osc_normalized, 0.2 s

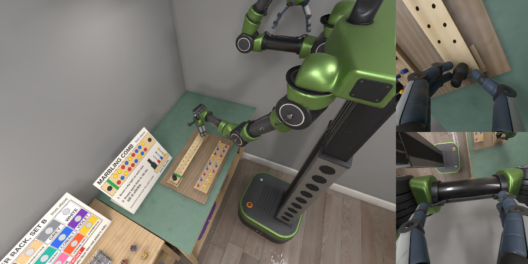R 260 -220 1525, 0 0 -100, 100 0 0, 126, tips 0 -75 146, 12 74 147, -12 74 147. L 627 64 856, -18 11 -98, 84 -50 -21, 32, tips 0 25 145, 12 -24 147, -12 -24 147. Base. Camera 77 759 1898, 42 -50 -76, -83 -55 -9

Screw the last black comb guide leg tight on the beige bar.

[0.000, 0.000, 0.000, 0.000, 0.000, 0.000, -1.00, 0.000, 0.000, 0.000, 0.000, 0.000, 0.000, 0.000, 0.000, 0.000, -0.006, -0.003, 0.001, 0.000, 0.000, 0.000, 0.49, 0.000, 0.000, 0.000, 0.000, 0.000, 0.000, 0.000, 0.000, 0.000, 0.000, 0.000, 0.000]
